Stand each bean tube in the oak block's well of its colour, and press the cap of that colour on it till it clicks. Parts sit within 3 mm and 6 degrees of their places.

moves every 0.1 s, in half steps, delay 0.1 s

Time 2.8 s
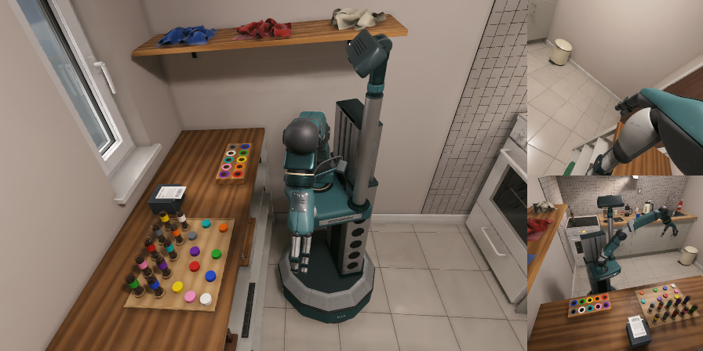C538 R507632348500600500477500403096t515488623i521606624m504606625e528624452

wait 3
Re503486508
Re503478512
Re503474514
Re504472516
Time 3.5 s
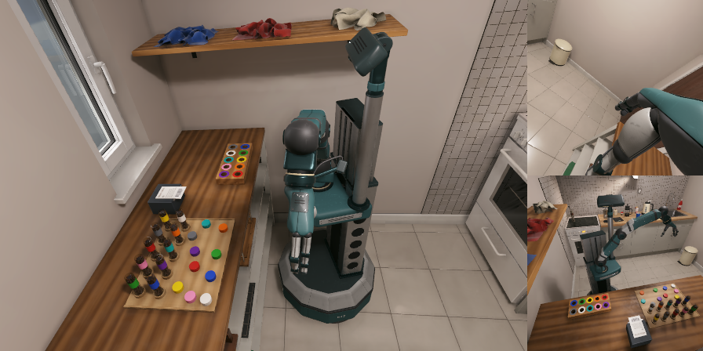C538 R507632347500600500477500403096t515488623i521606624m504606625e528621453

R500502500e504468516
Re504466516
Re504464516
Re504460516
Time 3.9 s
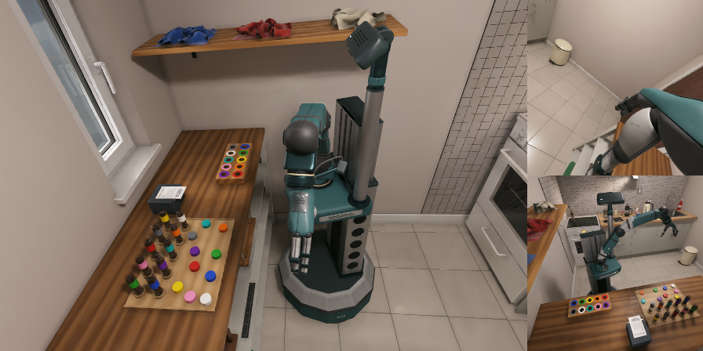C538 R507632347500600500477500403096t515488623i521606624m504606625e529615456

Re504458516
Re504456516
Re503454514
Re503452514
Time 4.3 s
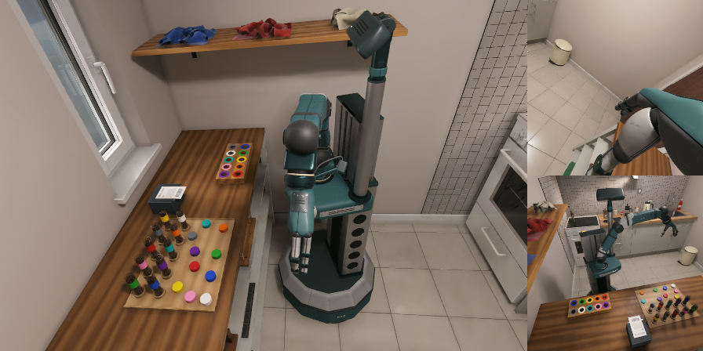C538 R507632347500600500477500403096t515488623i521606624m504606625e530606459

Re503452512
Re503454510
Re503454508
Re501454508
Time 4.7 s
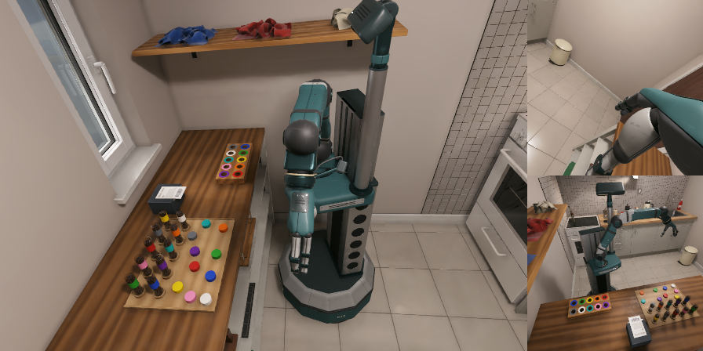C538 R507632347500600500477500403096t515488623i521606624m504606625e530593462

Re501456506
Re500458504
Re500458502
Re500458502
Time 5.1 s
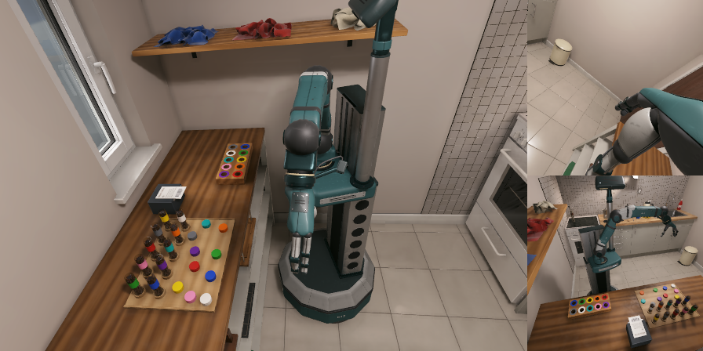C538 R507632347500600500477500403096t515488623i521606624m504606625e531585463

Re500458500
Re500458500
Re500458498
Re500460498
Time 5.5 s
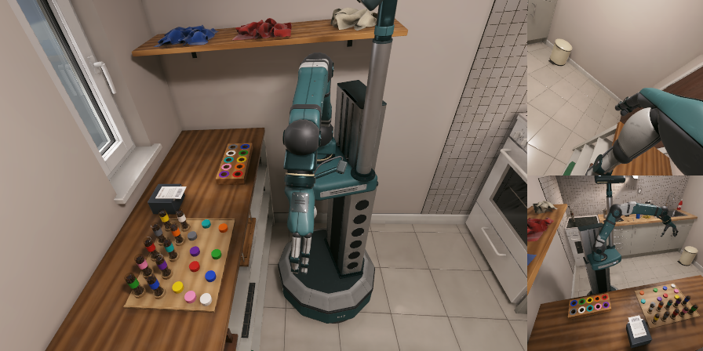C538 R507632347500600500477500403096t515488623i521606624m504606625e531576463

Re500462496
Re500462496
Re500462496
Re499462494
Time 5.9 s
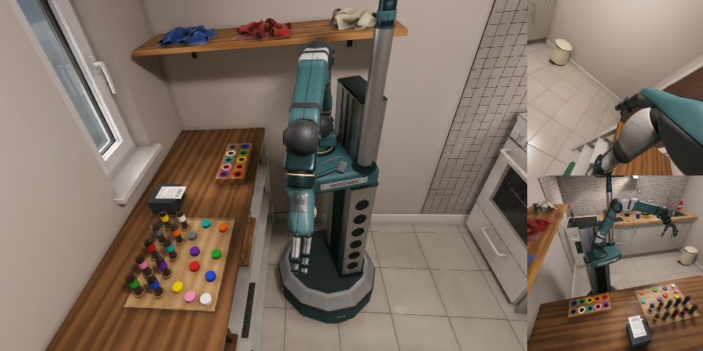C538 R507632347500600500477500403096t515488623i521606624m504606625e530567462

Re499468494
Re500474496
Re500480496
R500498502e500482496
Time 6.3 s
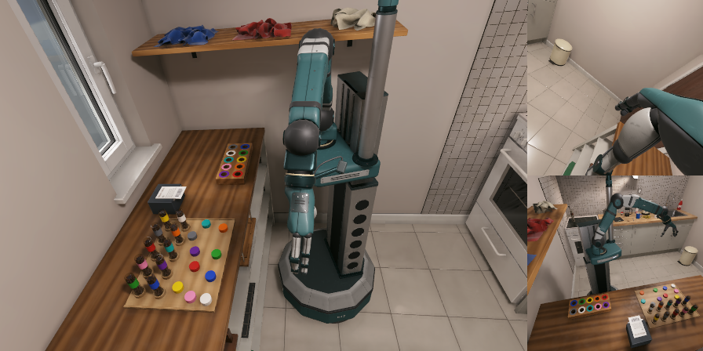C538 R507632347500600500477500403096t515488623i521606624m504606625e530560460

Re500484498
hold
Re500492498
R500498500
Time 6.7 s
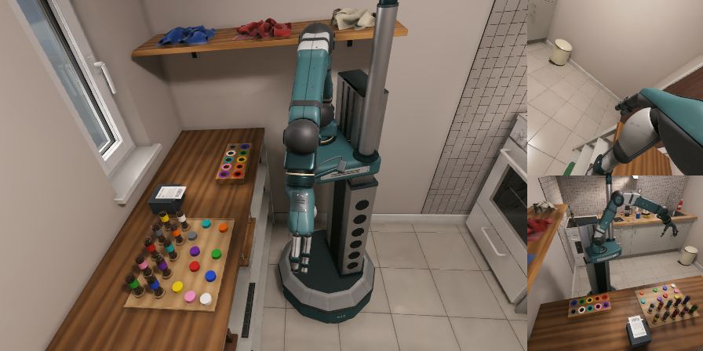C538 R507632348500600500477500403096t515488623i521606624m504606625e530557460

hold
hold
hold
B500500501
B500500506
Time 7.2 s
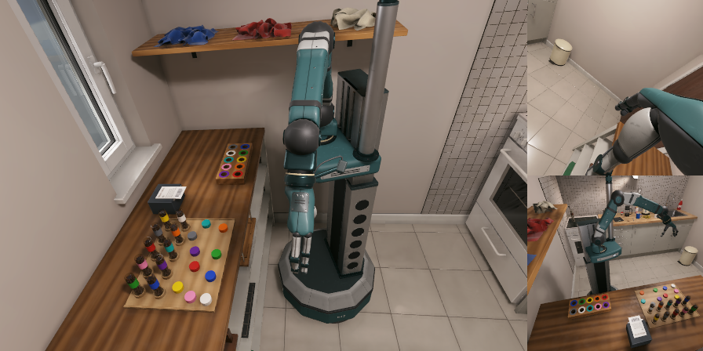C538 R507632347500600500477500403096t515488623i521606624m504606625e530557460

B499500515
B498500524
B498500531
R502500500 B498500537
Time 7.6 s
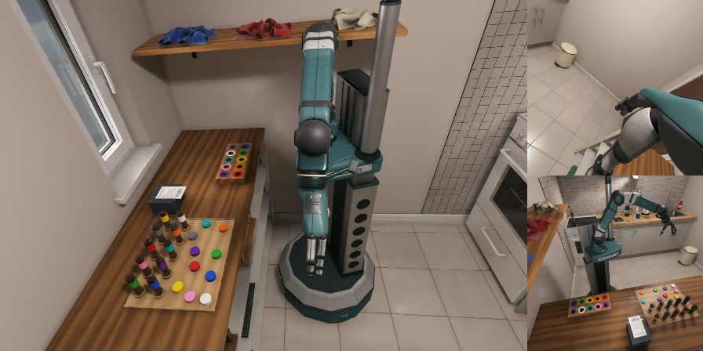C538 R516632345500600500483500402096t515488623i521606624m504606625e532557459

B498500544
B497500551
R502498500 B496500558
B496500563
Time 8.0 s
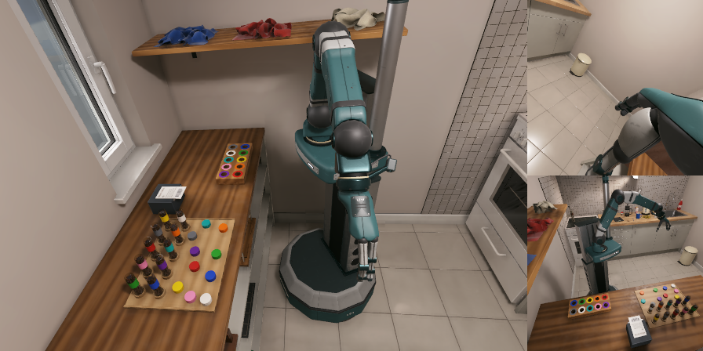C538 R540632341500600500497500400096t515488623i521606624m504606625e539557456

B496500568
R500500502 B496500572
B495500575
B495500578
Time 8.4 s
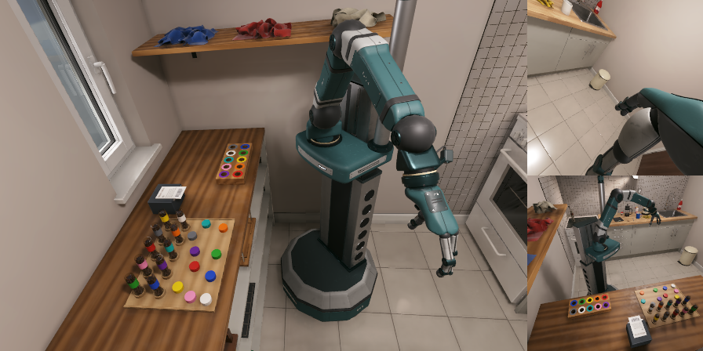C538 R576632343500600500518500402096t515488623i521606624m504606625e551557455

R502498501 B495500581
B495500582
B495500582
B495500582
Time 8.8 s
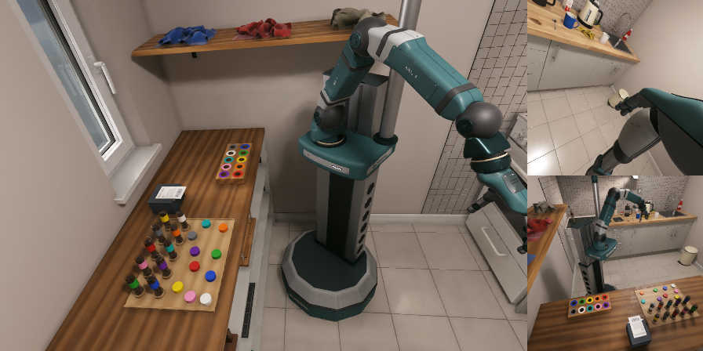C538 R617632353500600500542500409096t515488623i521606624m504606625e564557456

B495500581
B495500579
B495500576
B495500573
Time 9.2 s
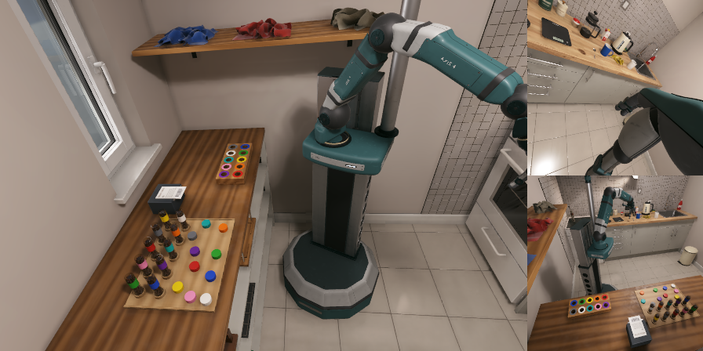C538 R653632374500600500563500422096t515488623i521606624m504606625e578557460

B496500569
R498500501 B496500564
B496500558
B497500552
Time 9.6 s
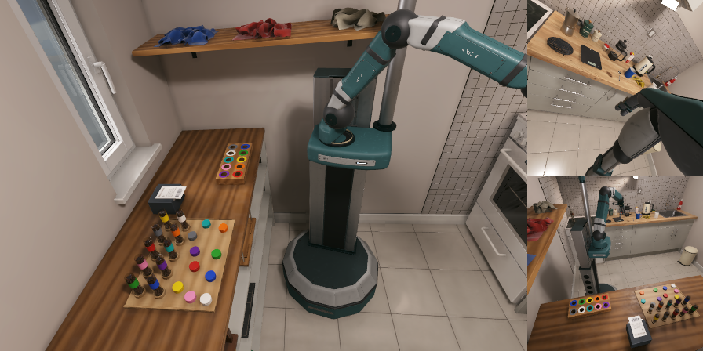C538 R679632397500600500577500436096t515488623i521606624m504606625e588557466

R500498500 B497500546
B497500539
B498500531
R498500501 B499500523
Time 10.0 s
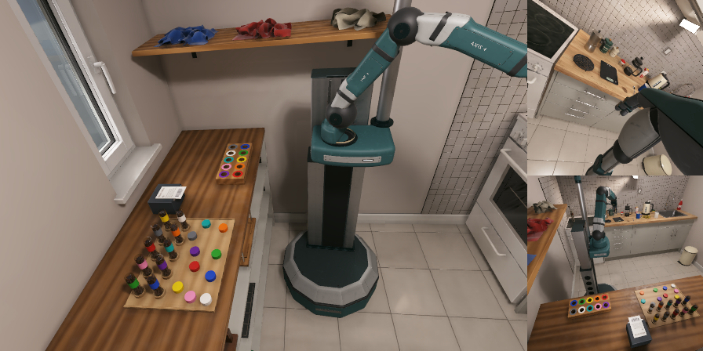C538 R693632415500600500585500447096t515488623i521606624m504606625e594557472

B499500515
R498500496 B499500508
B503500503
B513500501
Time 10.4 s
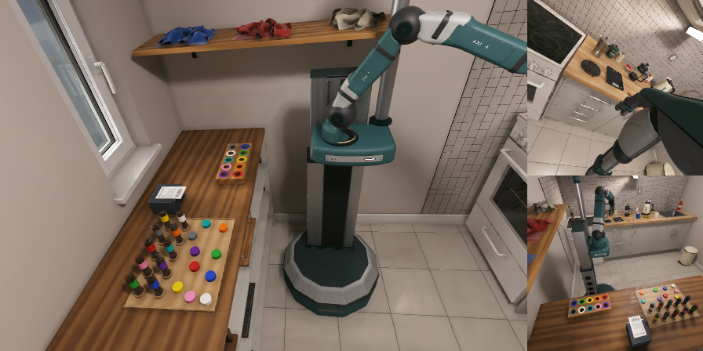C538 R697632421500600500587500451096t515488623i521606624m504606625e596557474

B526500502
B538500502
B548500503
B555500504
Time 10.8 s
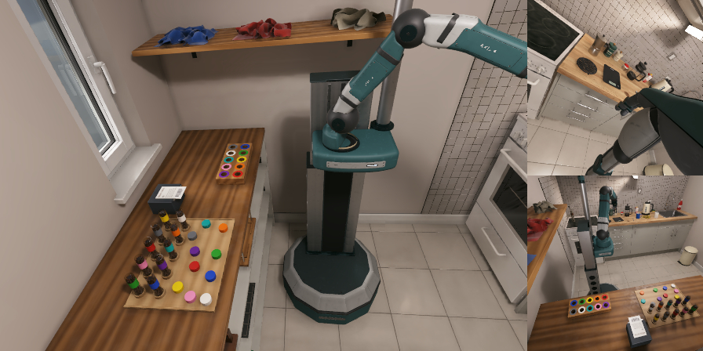C538 R696632409500600500588500452096t515488623i521606624m504606625e595557464

B560500506
B563500507
B562500507
B558500507
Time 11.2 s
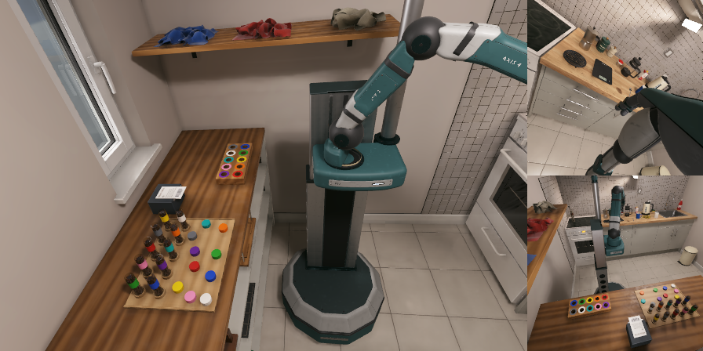C538 R694632385500600500588500453096t515488623i521606624m504606625e592557439

B551500506
B542500505
B532500504
B520500503
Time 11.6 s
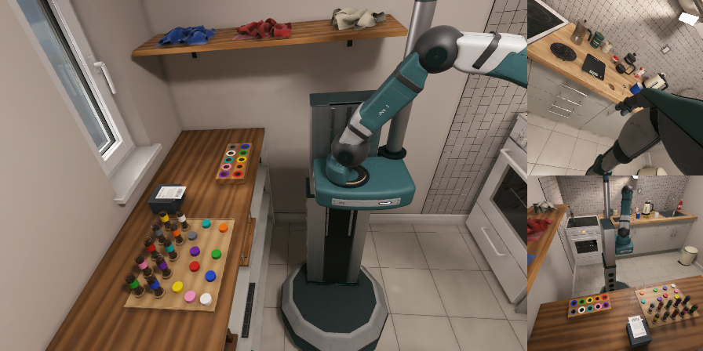C538 R693632366500600500589500455096t515488623i521606624m504606625e590557417

B507500500
B500500496
B499500490
B500500483
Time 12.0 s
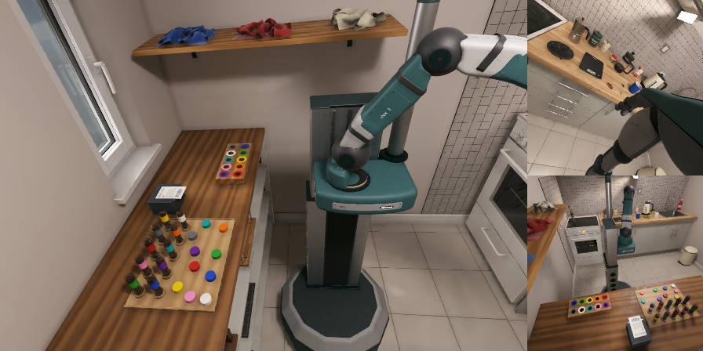C538 R693632363500600500589500454096t515488623i521606624m504606625e590557412

B500500476
R497500499 B500500470
B500500464
B500500458
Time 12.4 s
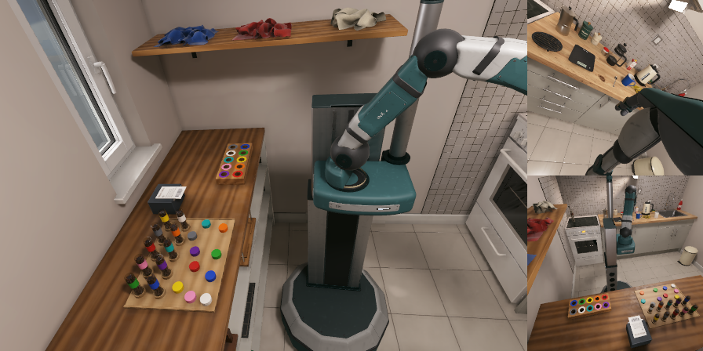C538 R686632352500600500585500447096t515488623i521606624m504606625e587557410

B500500453
B500500448
B500500442
B500500437
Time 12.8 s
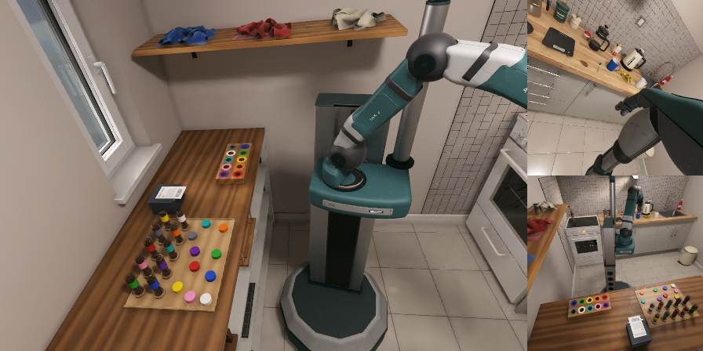C538 R670632333500600500576500435096t515488623i521606624m504606625e582556405

R498500497 B500500433
B500500430
B500500426
R499498501 B500500423
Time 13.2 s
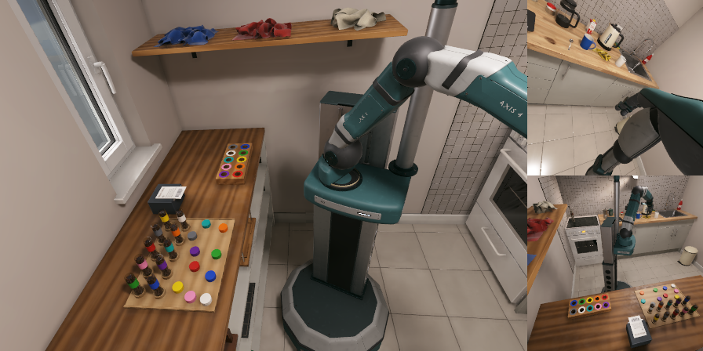C538 R644632311499600500561500421096t515488623i521606624m504606625e573557400

B500500421
B500500419
B500500417
B500500416
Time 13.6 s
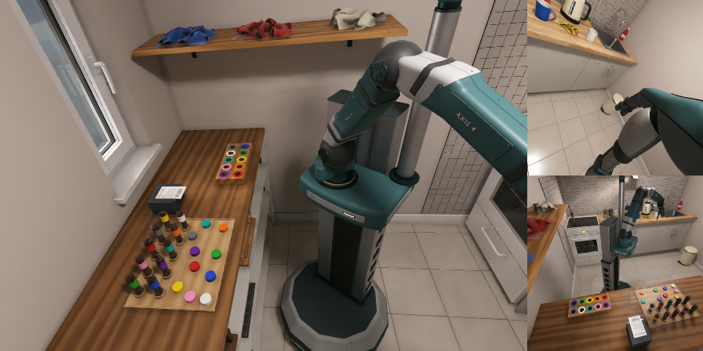C538 R608632293499600500540500408096t515488623i521606624m504606625e561556397

B500500416
B500500417
B500500417
B500500418
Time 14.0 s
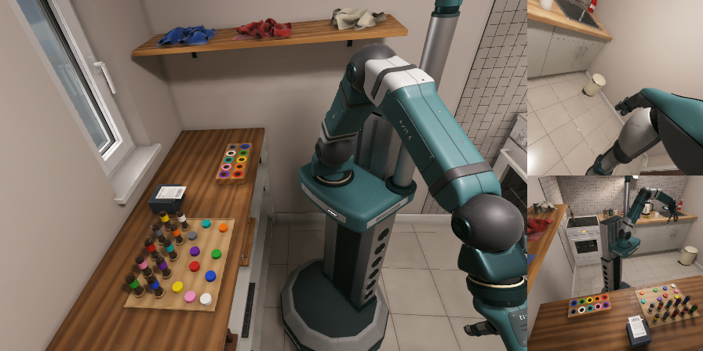C538 R567632285499600500515500401096t515488623i521606624m504606625e549556397

B500500420
B500500423
B500500426
B500500429
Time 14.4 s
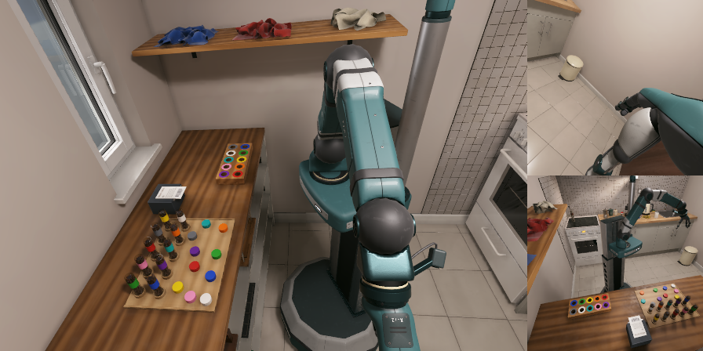C538 R528632286499600500491500400096t515488623i521606624m504606625e537556400

B500500432
B500500437
B500500442
B500500447
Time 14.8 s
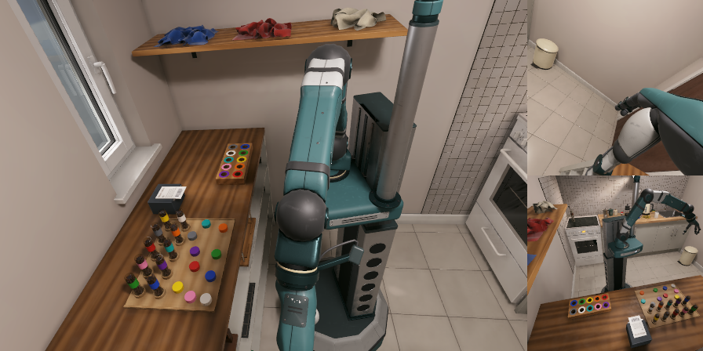C538 R496632295500600500471500404096t515488623i521606624m504606625e528556405

R500500500 B500500452
B500500457
B500500463
B500500469
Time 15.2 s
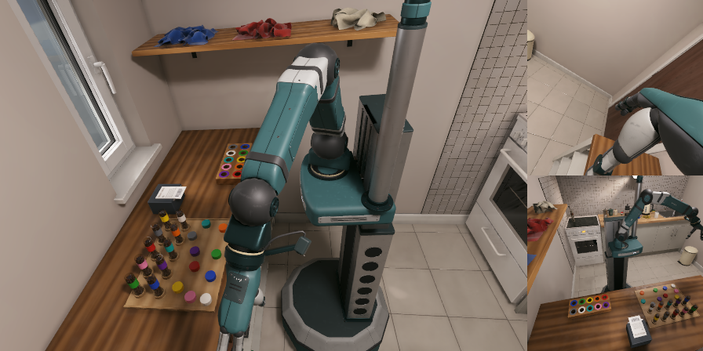C538 R475632305500600500457500409096t515488623i521606624m504606625e522557409

R502500499 B500500476
B500500482
R502500499 B500500489
B500500495
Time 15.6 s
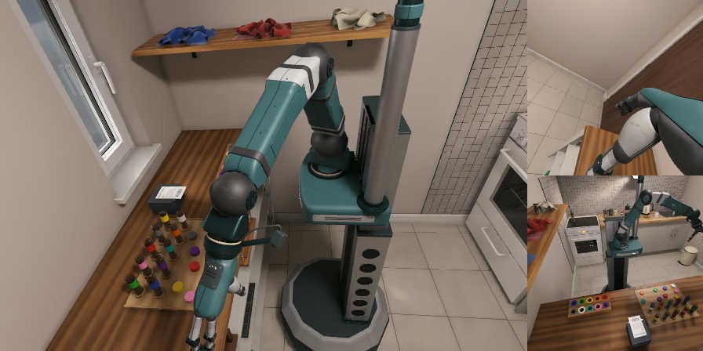C538 R466632310500600500451500413096t515488623i521606624m504606625e519557412

hold
hold
R491504516500504500500t500504501i500496501m500495500
R480508536500508500500t500512501i500488501m500488500
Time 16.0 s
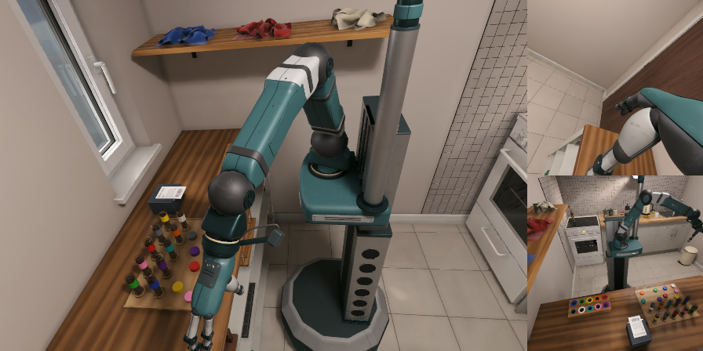C538 R465632311500600500451500413096t515488623i521605624m504606625e519557412

R468514560500512500500i500486501m500488500
R457520580500516500500t500512500i500489500m500488500
R450522591500518500500t500512500i500489500m500488500
R447522594500518500500t500513500i500489500m500488500
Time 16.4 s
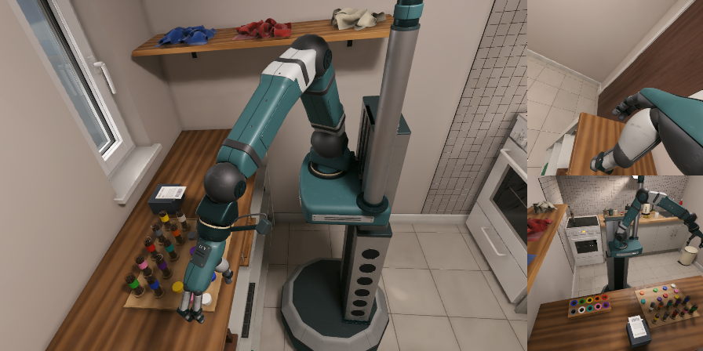C538 R458636325500600500442500418072t515503624i521590626m504591625e519554418

R446524597500520500500t500513500i500489500m500488500
R444524598500520500500t500511500i500490500m500489500
R442524598502520499500t500508499i500494499m500497499
R443524600502522499500t500501500i500496500m500496500
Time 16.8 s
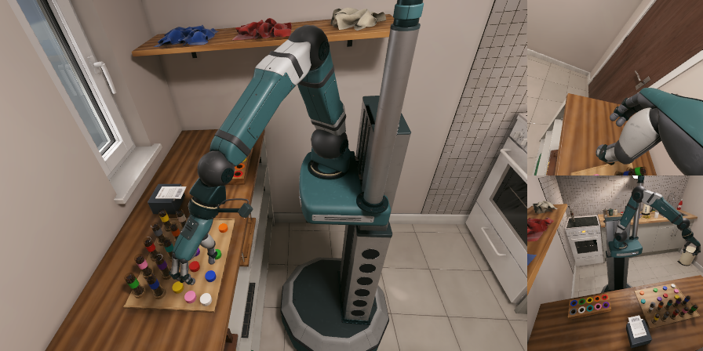C538 R447641346500600499430500428043t515518624i521576626m504576625e519551426

R445524599500522500500t500501500i500497500m500498500
R445524600501522502500t501517497i500487498m500492499
R443524600501522502500t500501500i500500499m500499500
R443524600502524499500i500504500
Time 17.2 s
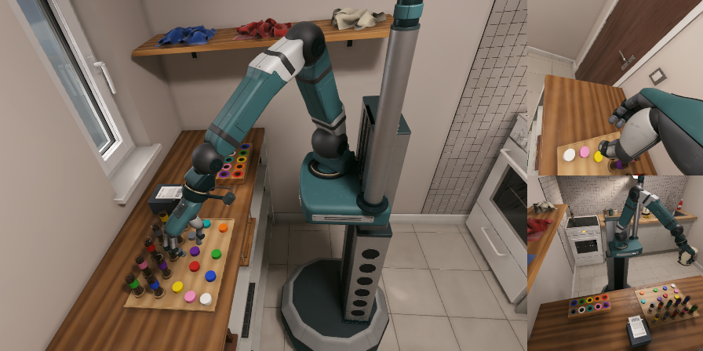C538 R435647366500600499419499441027t516527623i521567624m504571625e518550432

R443524600502524499500
R445524600500524500500
R445524600501524502500
R445524600501522502500
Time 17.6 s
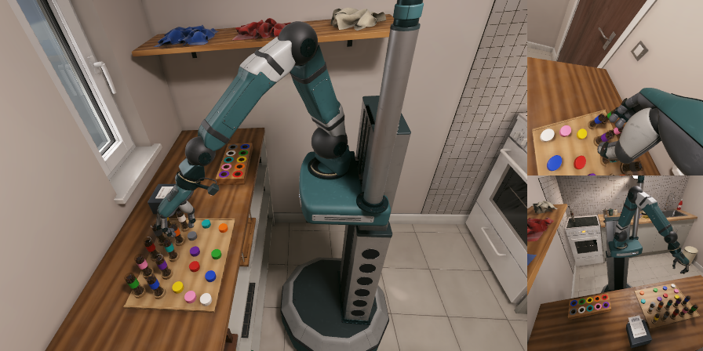C538 R423652387500600499410500457038t515520624i521573625m504573625e514550435

R446524601502522499500
R444524602502522499500
R443524600501522502500
R445524600501522502500
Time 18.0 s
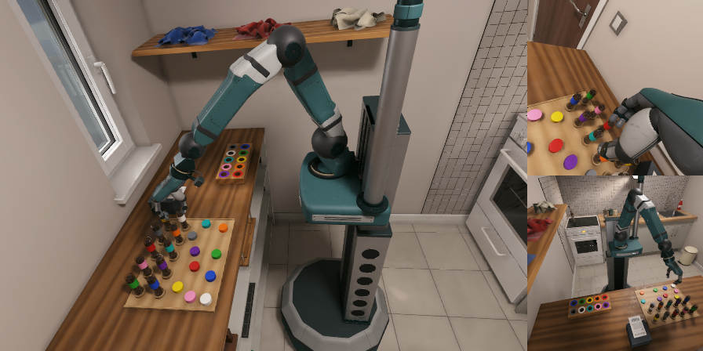C538 R410658411500600500403500475038t515520624i521573625m504573625e506553439

R448526601500522500500
R449530598500520500500
R454534585501518502500
R463536569501514502500
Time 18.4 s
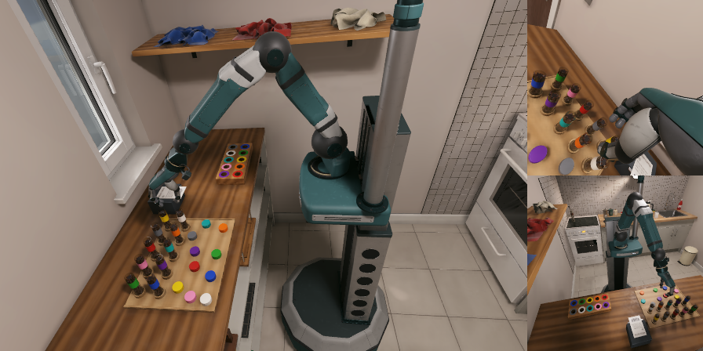C538 R400664428500600500401500489038t515520624i521573625m504573625e499556443

R475534546500508500500
R487530527500504500500
R496516512
hold
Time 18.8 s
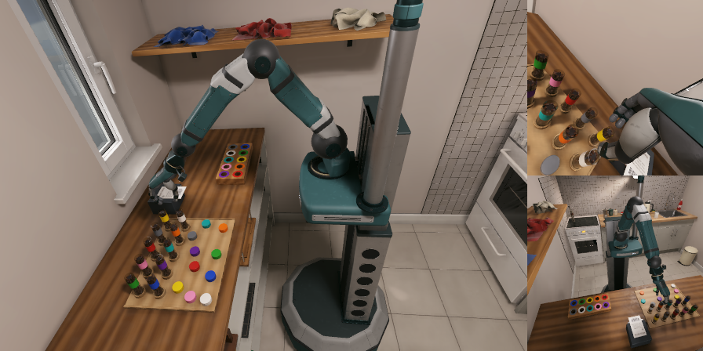C538 R396671437500600500400500495038t515520624i521573625m504573625e491561446

R501500502
hold
R498500501500500500500
R500500500
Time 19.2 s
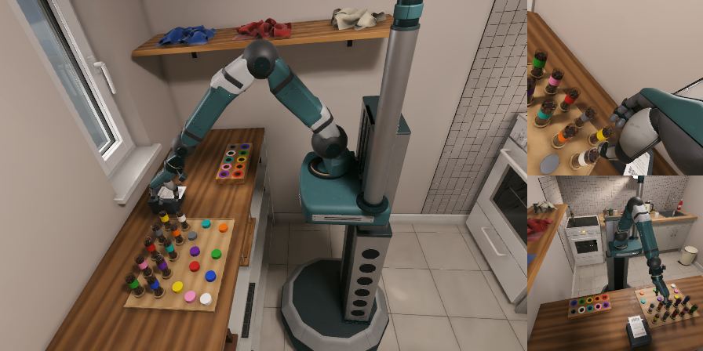C538 R396671437500600500400500495038t515520624i521573625m504573625e491561446

R503498503
R503492507
R504500511500502500500
R506522515500504500500
